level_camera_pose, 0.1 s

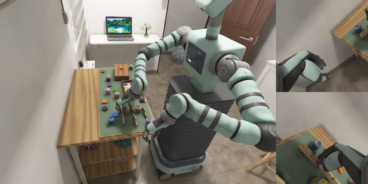R -57 633 642, -1 100 0, -98 -1 -21, 0, tips 13 33 104, 20 45 105, 5 45 105. L 91 548 406, 0 100 0, 92 0 40, 21, tips 13 -23 105, 20 -56 106, 5 -56 105. Base. Camera 695, 4 60 80, 100 -6 0
R486658411499600500402499479000t500500500i500500500m500500500 L523637351500600500592500540021t500500500i500500500m500500500 B500500500

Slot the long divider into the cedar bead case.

R487652419498600501402498480000t501509497i499495498m501496498 L523637352500600500592500540021t500501500
